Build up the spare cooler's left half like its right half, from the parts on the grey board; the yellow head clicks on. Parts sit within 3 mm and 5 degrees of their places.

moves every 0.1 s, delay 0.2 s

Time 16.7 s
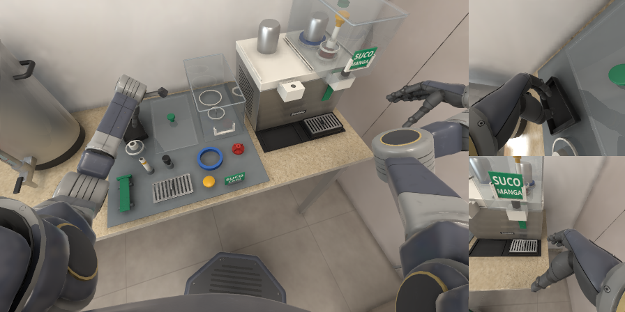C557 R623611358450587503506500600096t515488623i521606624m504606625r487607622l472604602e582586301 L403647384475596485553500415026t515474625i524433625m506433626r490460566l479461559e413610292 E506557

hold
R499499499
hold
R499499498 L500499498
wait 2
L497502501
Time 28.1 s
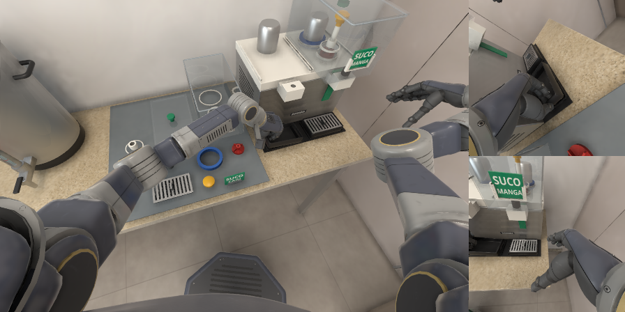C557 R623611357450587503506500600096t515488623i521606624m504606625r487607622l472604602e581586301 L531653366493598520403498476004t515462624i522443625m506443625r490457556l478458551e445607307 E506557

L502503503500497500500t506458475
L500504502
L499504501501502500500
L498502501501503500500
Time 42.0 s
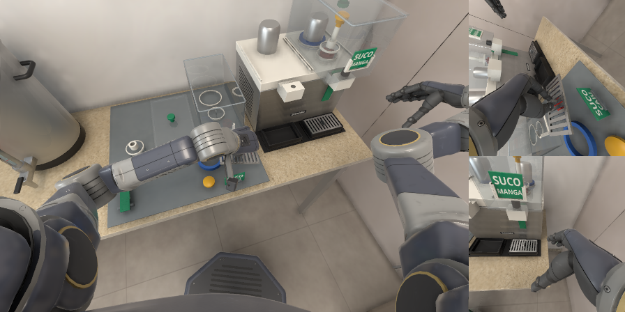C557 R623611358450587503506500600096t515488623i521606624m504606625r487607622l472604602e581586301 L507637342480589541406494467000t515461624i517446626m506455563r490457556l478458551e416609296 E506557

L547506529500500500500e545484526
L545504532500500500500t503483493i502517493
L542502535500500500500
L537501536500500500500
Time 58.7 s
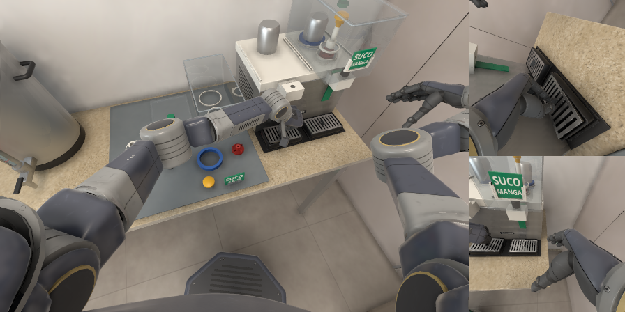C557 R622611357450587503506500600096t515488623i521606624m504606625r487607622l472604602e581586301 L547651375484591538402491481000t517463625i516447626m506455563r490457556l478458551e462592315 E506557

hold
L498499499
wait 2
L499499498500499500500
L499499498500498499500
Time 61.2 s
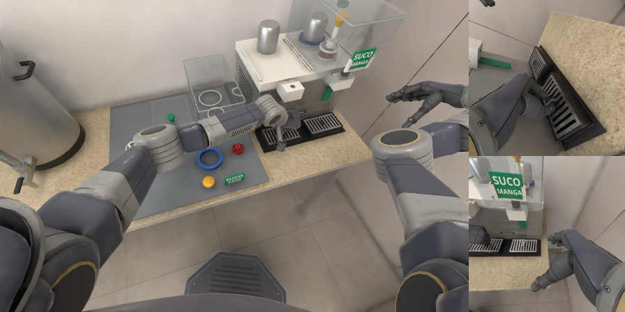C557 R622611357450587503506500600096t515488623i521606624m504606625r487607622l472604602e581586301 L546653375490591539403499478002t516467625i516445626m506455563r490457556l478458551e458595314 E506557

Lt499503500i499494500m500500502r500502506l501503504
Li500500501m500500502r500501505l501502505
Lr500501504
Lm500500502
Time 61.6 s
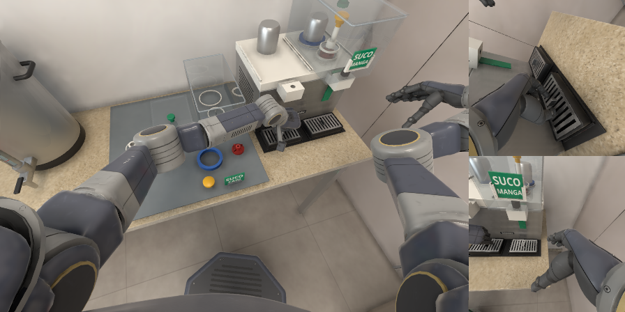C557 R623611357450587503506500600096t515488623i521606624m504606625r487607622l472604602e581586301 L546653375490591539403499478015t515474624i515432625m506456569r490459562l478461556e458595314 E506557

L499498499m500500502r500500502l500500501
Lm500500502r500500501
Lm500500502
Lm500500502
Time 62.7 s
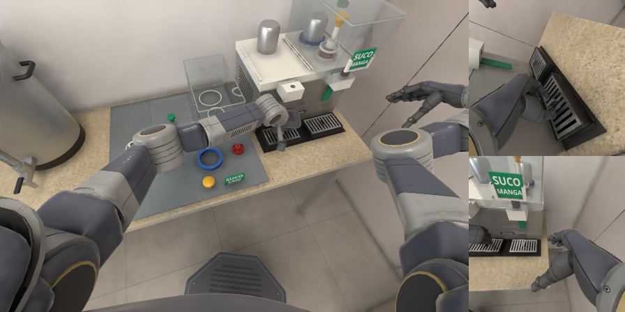C557 R622611357450587503506500600096t515488623i521606624m504606625r487607622l472604602e581586301 L546652374490591539403499478014t515474624i515433626m506456574r490460566l478461559e457595314 E506557

L490485480499500500500
L482489471497500500500
L472492465495500499500e465511494
L464495461493499498500t500503500i500497500e459513490
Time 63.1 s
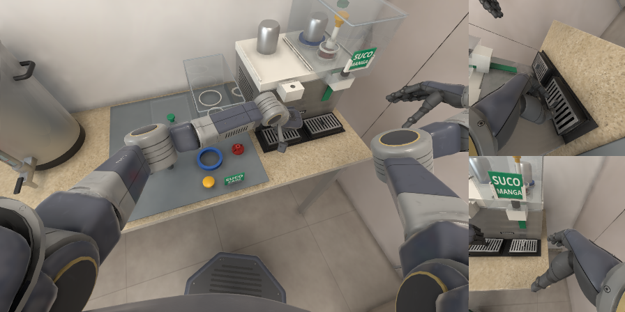C557 R622611357450587503506500600096t515488623i521606624m504606625r487607622l472604602e581586301 L544646367490592538403499478014t515474624i515433626m506456574r490460566l478461559e453596315 E506557

L459495462491499497500t500512500i500488500e457514485
L456493465489500497500t500518500i500482500e458513482
L453492467488500498500e458511479
L452491469489499498500e460509476
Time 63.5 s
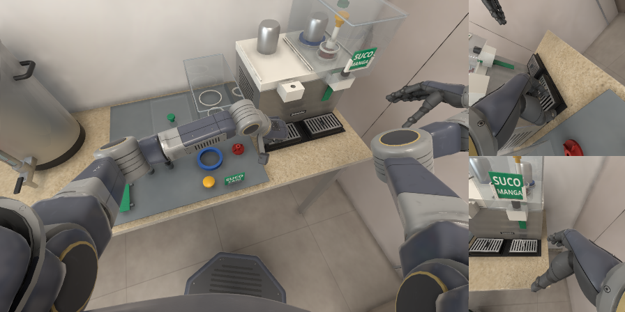C557 R623611357450587503506500600096t515488623i521606624m504606625r487607622l472604602e581586301 L529643352493596528403500477025t515481625i515425626m506456574r490460566l478461559e435601310 E506557

L451489473489499497500e461507474
L450488475489500497500e463505472
L448488477489500498500e466503470
L447488480489500498500e468501469
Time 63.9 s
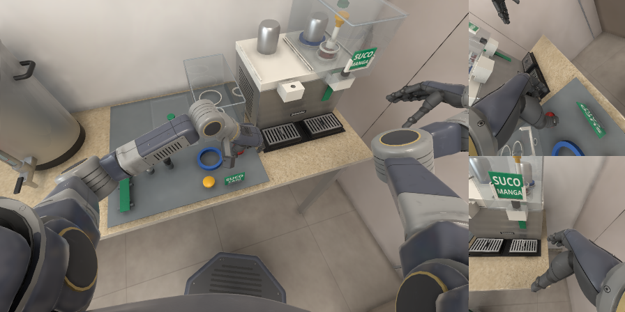C557 R623611358450587503506500600096t515488623i521606624m504606625r487607622l472604602e581586301 L508639339497599513403500476042t515492625i515414626m506456574r490460566l478461559e417606300 E506557

L447488482489499497500e471500469
L446488484489499497500
L445489487489500498500
L445490489489500497500
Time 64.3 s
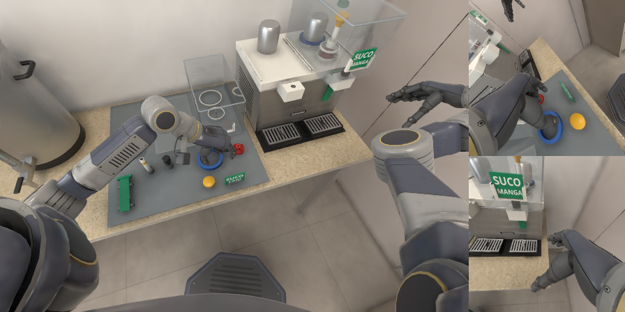C557 R623611358450587503506500600096t515488623i521606624m504606625r487607622l472604602e582586301 L485633330501600497403501475042t515492625i515414626m506456574r490460566l478461559e402607285 E506557

L444491491489500497500
L443492493489500497500e483489482
L442494495489499498500e484487486
L442496498489499498500e488488490
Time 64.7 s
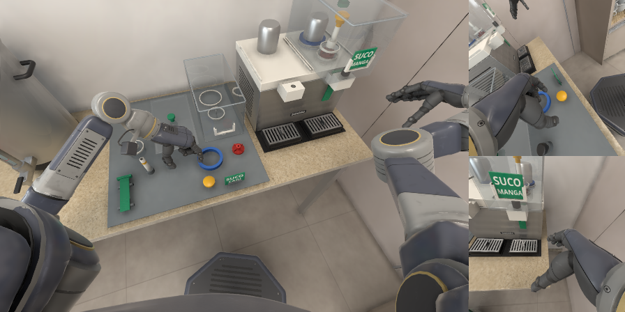C557 R623611358450587503506500600096t515488623i521606624m504606625r487607622l472604602e582586301 L462629326506598482403501474042t515492625i515414626m506456574r490460566l478461559e394606272 E506557

L443500500489500497500e490487495
L443504501489500497500e490486500
L445509503490499497500e489481505
L447513505490499497500e489477511
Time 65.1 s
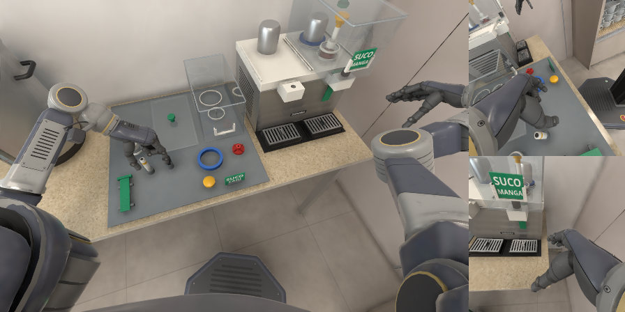C557 R623611358450587503506500600096t515488623i521606624m504606625r487607622l472604602e582586301 L437629325510594466404501473042t515492625i515414626m506456574r490460566l478461559e388602267 E506557

L449521507490500498500e495481519
L454527508490500498500e502488526
L464531508492500498500
L475531506494500499500
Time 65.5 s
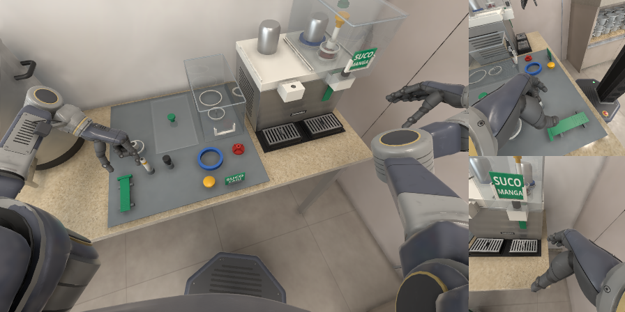C557 R623611358450587503506500600096t515488623i521606624m504606625r487607622l472604602e582586301 L414636328514587452404501472042t515492625i515414626m506456574r490460566l478461559e385594271 E506557

L487524503496500500500
L495515500
L499507499
hold
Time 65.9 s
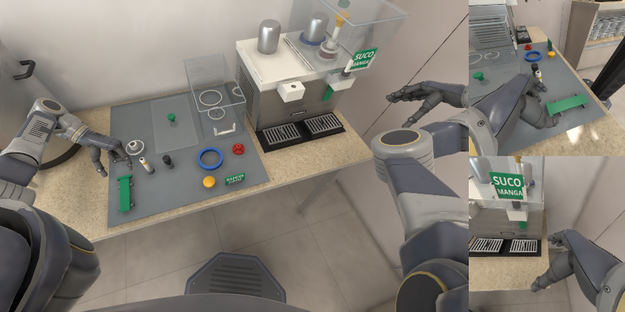C557 R623611358450587503506500600096t515488623i521606624m504606625r487607622l472604602e582586301 L405647330517582445404501472042t515492625i515414626m506456574r490460566l478461559e388592281 E506557

hold
hold
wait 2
L502500499
L502500500
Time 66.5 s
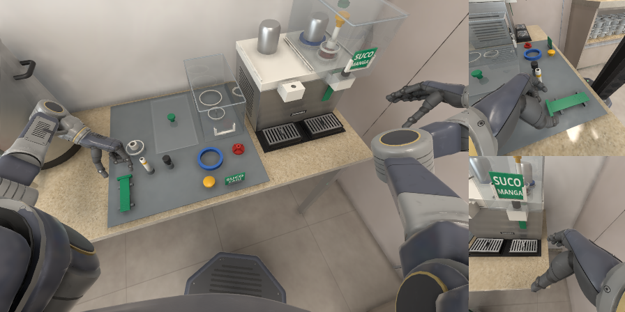C557 R623611358450587503506500600096t515488623i521606624m504606625r487607622l472604602e582586301 L404648330516582445404500472042t515492625i515414626m506456574r490460566l478461559e389593282 E506557

hold
hold
hold
L500499498502500501500
L501500498505500502500
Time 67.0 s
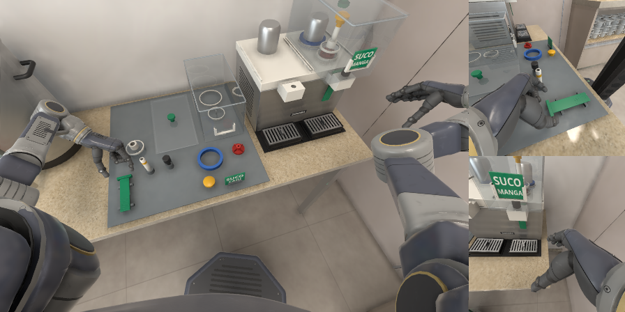C557 R623611358450587503506500600096t515488623i521606624m504606625r487607622l472604602e582586301 L405648330516582445404500472042t515492625i515414626m506456574r490460566l478461559e389593282 E506557

L501502497509500503500
L501504497512500504500
L501508497513499504500
L501511498511499503500e497506482
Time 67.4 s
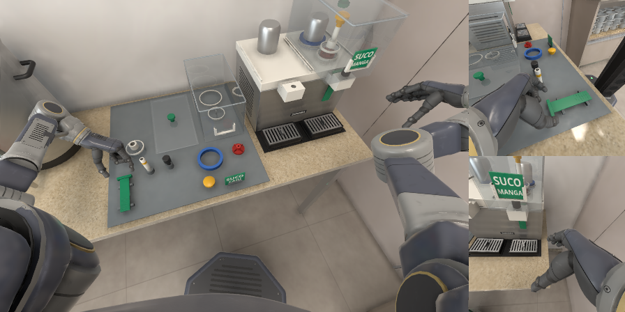C557 R623611358450587503506500600096t515488623i521606624m504606625r487607622l472604602e582586301 L405649330514586452404500472042t515492625i515414626m506456574r490460566l478461559e387594277 E506557

L500514498507500502500
L500514498
L501512499501500500500
L501508499501500500500
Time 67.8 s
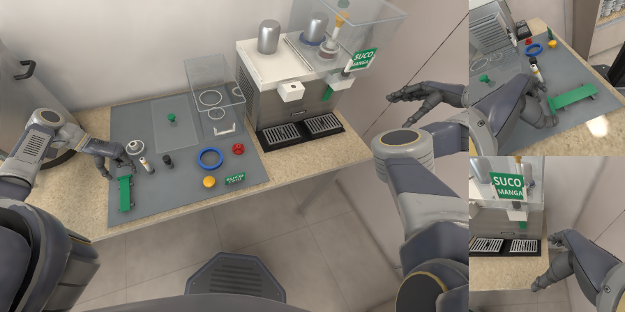C557 R623611358450587503506500600096t515488623i521606624m504606625r487607622l472604602e582586301 L405654330510593466404500471042t515492625i515414626m506456574r490460566l478461559e386597269 E506557

L500503499
hold
hold
Lt500495500i500503500
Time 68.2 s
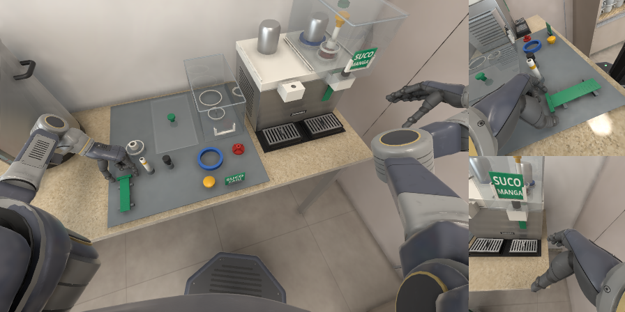C557 R623611358450587503506500600096t515488623i521606624m504606625r487607622l472604602e582586301 L405658330510594467404500471042t515492625i515414626m506456574r490460566l478461559e387599269 E506557

Lt500494500
Li500503500
Lt500496500i500504500
Lt500497500i500504500
Lt500497500i500504500
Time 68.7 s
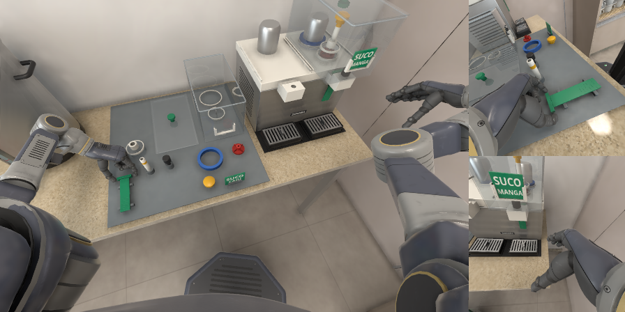C557 R623611358450587503506500600096t515488623i521606624m504606625r487607622l472604602e582586301 L405658330510594467404500471036t515487625i515417626m506456574r490460566l478461559e387599269 E506557

Lt500497500i500505500
Lt500496500i500505500
Lt500496500i500506500
Lt501493499i501507499
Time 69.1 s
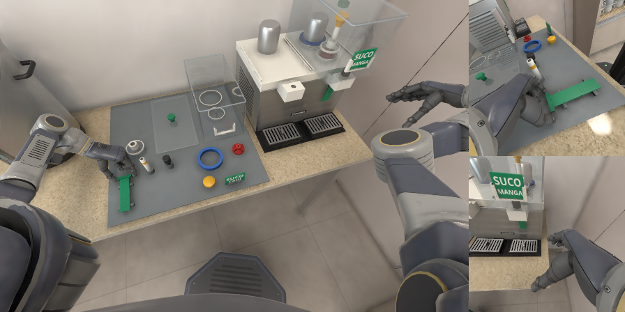C557 R623611358450587503506500600096t515488623i521606624m504606625r487607622l472604602e582586301 L405658330510594467404500471030t515484625i515422626m506456574r490460566l478461559e387599269 E506557

Lt502480496i502520495m500500497r500500498l501499498
Lt503467491i504532490r500500497
Lt503465489i504534488m500500497r500500497l501500497
Lt503463488i504535488m500500497r500500497l500500498
Lm500500497r500500497l500500498
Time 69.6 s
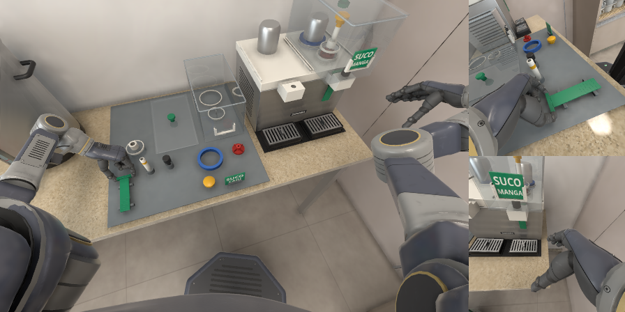C557 R623611358450587503506500600096t515488623i521606624m504606625r487607622l472604602e582586301 L405658330510594467404500471026t515482624i515425625m506456571r490460564l479460557e387599269 E506557

Lm500500497r500500497l500500498
Lm500500497r500500497l501499498
hold
L500494499m500500497r500499497l500499498
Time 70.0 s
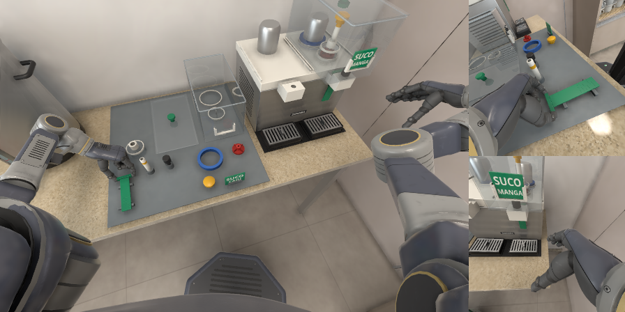C557 R623611358450587503506500600096t515488623i521606624m504606625r487607622l472604602e582586301 L405658330510594467404500471025t515481624i514425625m506456568r490460560l479460554e387599269 E506557

L500485499502500500500
L500471499505500501500
L501459500508499502500t502464488m500499498r499499499l500499499e490490485
L508451502511499503500e490489484
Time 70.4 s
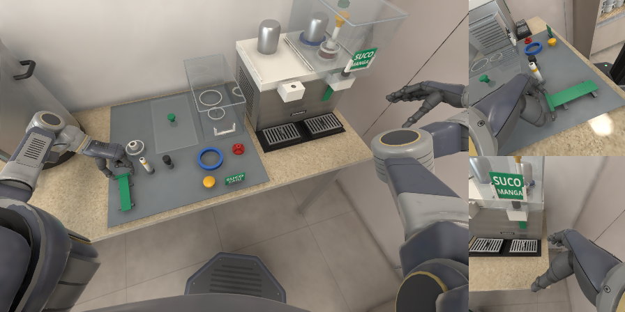C557 R623611358450587503506500600096t515488623i521606624m504606625r487607622l472604602e582586301 L405654330509595469404500471025t515481624i514425625m506456564r490459557l479459552e386598268 E506557

L516449504512499503500e492491486
L523451507513499503500r500499499l500500499e495493492
L528453509513499503500e496493497
L533456510513499503500e497494502
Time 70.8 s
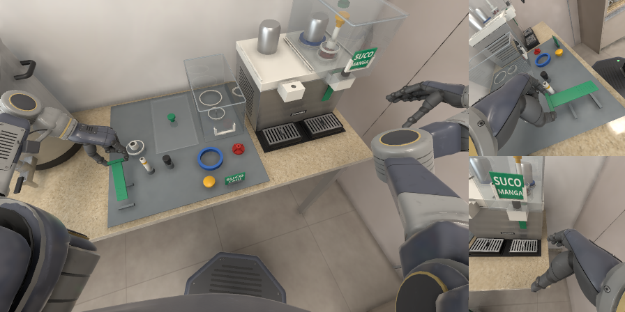C557 R623611358450587503506500600096t515488623i521606624m504606625r487607622l472604602e582586301 L409633332505599485405501470026t514481624i514425625m506455563r490458557l478458551e382594261 E506557

L536458510513499503500e498494506
L538460511513499503500e498492511
L540463512513499503500e498490515
L541465513514499502500e500491519
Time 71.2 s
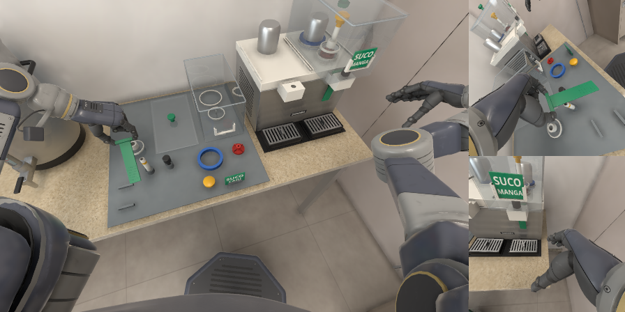C557 R623611358450587503506500600096t515488623i521606624m504606625r487607622l472604602e582586301 L424614338500600505405502469026t514481624i514425625m506455563r490457556l478458551e381591261 E506557

L542466513514500502500e501488523
L544468513513500503500e502485529
L544470513513499503500e504482532
L545472514514499503500e506481533
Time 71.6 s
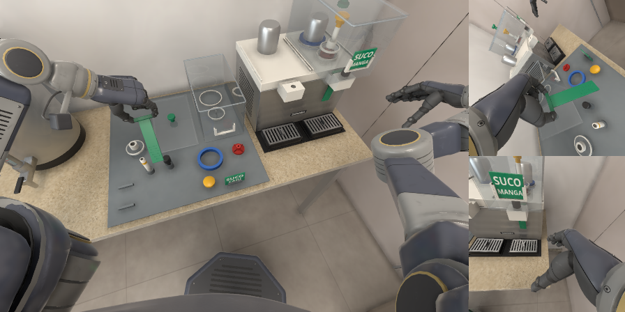C557 R623611358450587503506500600096t515488623i521606624m504606625r487607622l472604602e582586301 L442598345496597526405504469026t514481624i514425625m506455563r490457556l478458551e380586269 E506557

L546473514514499503500e511479537
L547475515514499503500e514477539
L547476515514499503500
L548478515513499503500
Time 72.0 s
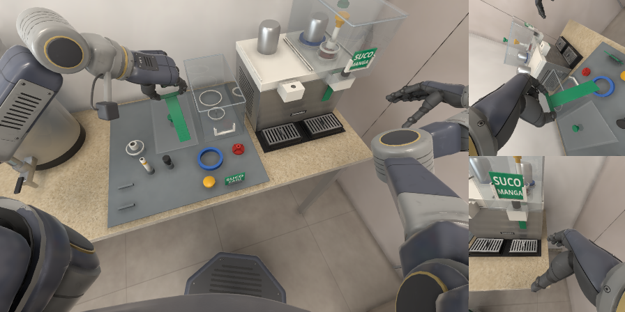C557 R623611358450587503506500600096t515488623i521606624m504606625r487607622l472604602e582586301 L462586352490589544405506468026t514481624i514425625m506455563r490457556l478458551e383577284 E506557

L549480516514499503500
L549482516514499503500
L550484516514500503500e537481535
L550486517514500503500e542483532
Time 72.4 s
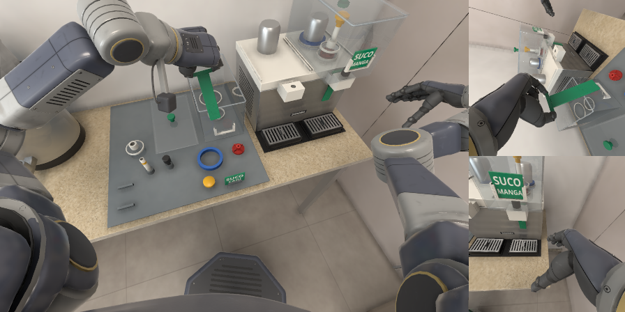C557 R623611358450587503506500600096t515488623i521606624m504606625r487607622l472604602e582586301 L484576359485578561406507468026t514481624i514425625m506455563r490457556l478458551e394567301 E506557

L550489518514499503500e545485529
L550492518513499503500
L550493518514499503500
L550496519514499503500
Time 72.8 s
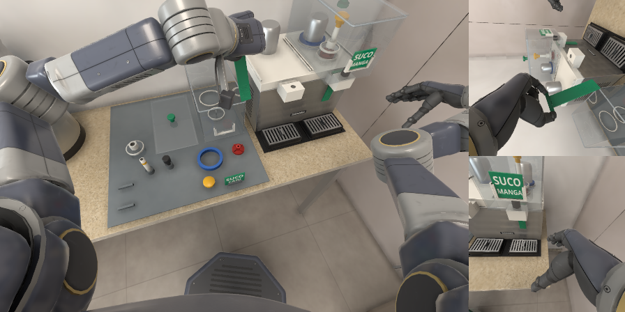C557 R623611358450587503506500600096t515488623i521606624m504606625r487607622l472604602e581586301 L506570368481563576405509469026t514481624i514425625m506455563r490457556l478458551e413559316 E506557

L550500519514499503500
L547505519513499503500e548503509
L542509518512500503500e543503504
L529510513509500503500
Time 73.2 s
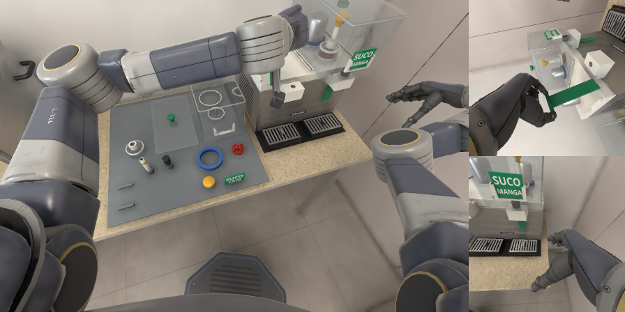C557 R623611357450587503506500600096t515488623i521606624m504606625r487607622l472604602e581586301 L529569376478545586405512469026t514481624i514425625m506455563r490457556l478458551e435557323 E506557

L515509508505500502500
L504505504
L499503500
hold
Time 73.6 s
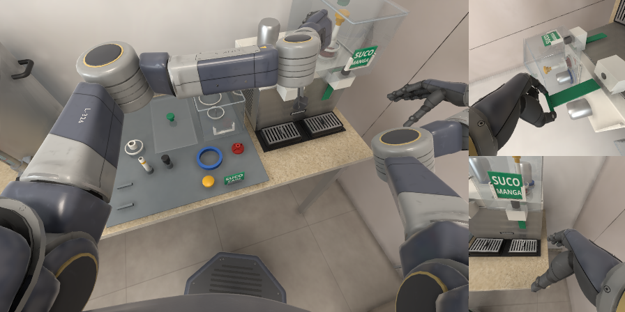C557 R622610357450587503506500600096t515488623i521606624m504606625r487607622l472604602e581586301 L541570381476535591405512471026t514481624i514425625m506455563r490457556l478458551e449557324 E506557

hold
hold
hold
L497500499
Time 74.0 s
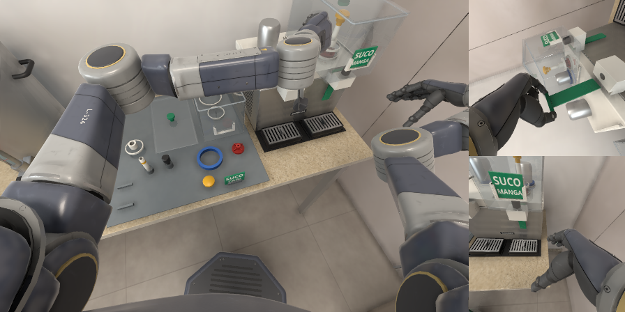C557 R623610357450587503506500600096t515488623i521606624m504606625r487607622l472604602e581586301 L541571382476535591405512471026t514481624i514425625m506455563r490457556l478458551e450558324 E506557

L496500499
hold
hold
hold
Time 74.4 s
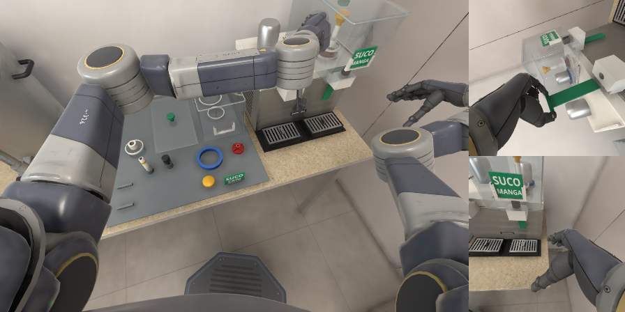C557 R623610357450587503506500600096t515488623i521606624m504606625r487607622l472604602e581586301 L540571382476535591405512471026t514481624i514425625m506455563r490457556l478458551e449558324 E506557

hold
L499500499
L500502499
L501504499
L500504499
L499505499
L498505498
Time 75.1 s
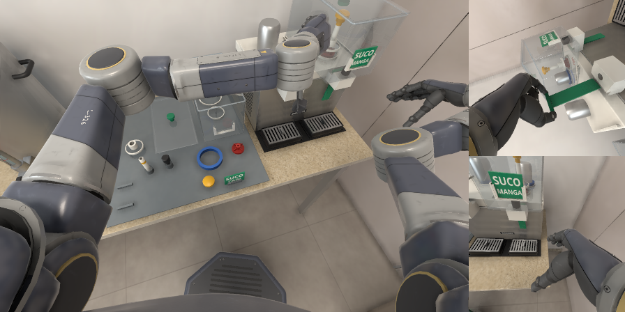C557 R623610357450587503506500600096t515488623i521606624m504606625r487607622l472604602e581586301 L541572382476535591405512471026t514481624i514425625m506455563r490457556l478458551e450559324 E506557

L496503498
L496502498
L498502499500499501500
L500503500499499502500
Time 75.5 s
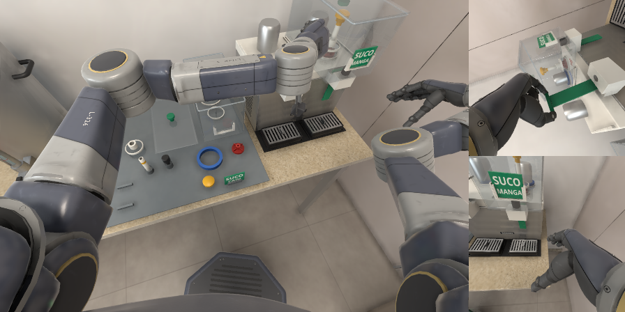C557 R623610357450587503506500600096t515488623i521606624m504606625r487607622l472604602e581586301 L540574382476535591405512471026t514481624i514425625m506455563r490457556l478458551e449560324 E506557

L502503500499500503500
L502503500499500503500
L502503499499500503500
L502503500
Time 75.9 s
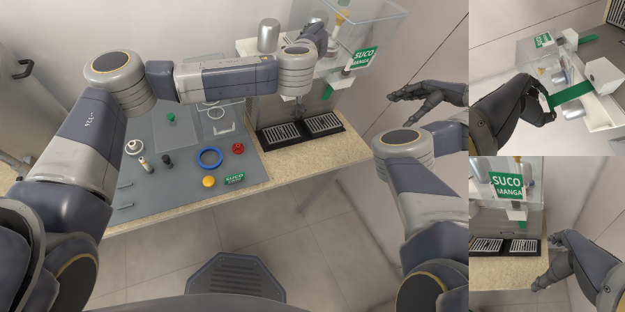C557 R623610357450587503506500600096t515488623i521606624m504606625r487607622l472604602e581586301 L541576382475535590405509470026t514481624i514425625m506455563r490457556l478458551e451560324 E506557

L502503500500500502500
L501503499
L500501499499500501500
hold
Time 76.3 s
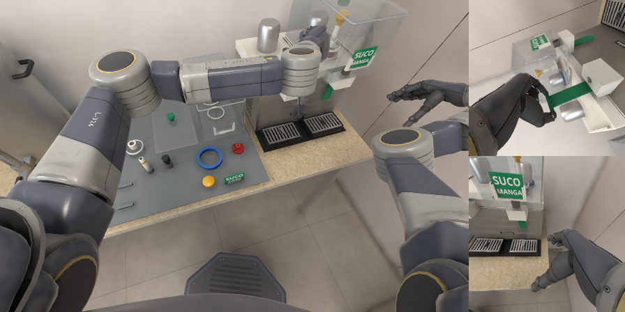C557 R623610357450587503506500600096t515488623i521606624m504606625r487607622l472604602e581586301 L542578382473535590405505470026t514481624i514425625m506455563r490457556l478458551e453560324 E506557

L499498499500500500500
hold
hold
hold
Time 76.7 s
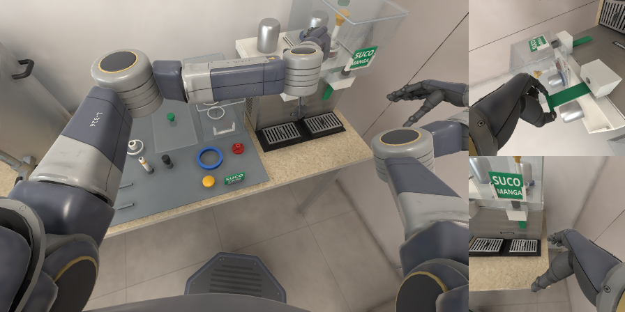C557 R623610357450587503506500600096t515488623i521606624m504606625r487607622l472604602e581586301 L543578382473535590405504470026t514481624i514425625m506455563r490457556l478458551e453560324 E506557

L499502499500500501500
L500506500
L501513500499500502500
L501520500499501502500e503507499
L501526499e502510499
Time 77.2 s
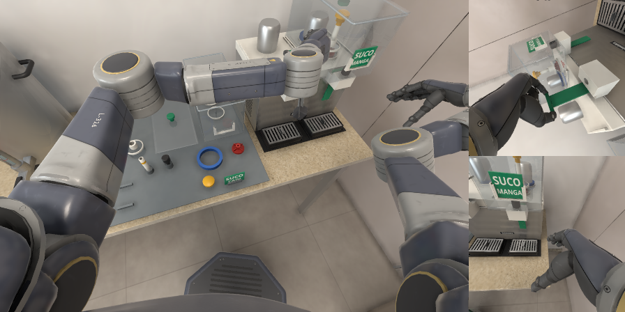C557 R623610357450587503506500600096t515488623i521606624m504606625r487607622l472604602e581586301 L543580383472535589405503470026t514481624i514425625m506455563r490457556l478458551e454561324 E506557

L499529499500500501500e504512499
L499531499
L499528499
L499523498
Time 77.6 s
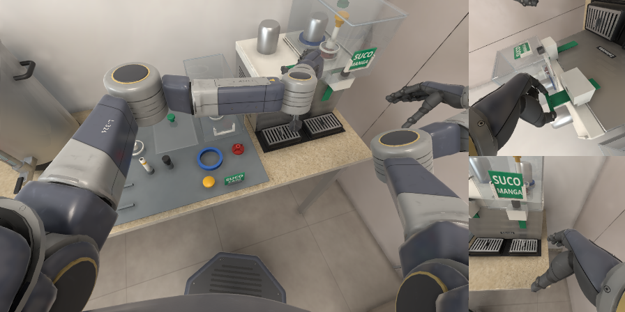C557 R622611357450587503506500600096t515488623i521606624m504606625r487607622l472604602e581586301 L544593383472535589405500470026t514481624i514425625m506455563r490457556l478458551e455565324 E506557

L498517499
L498510499
L499505499
hold
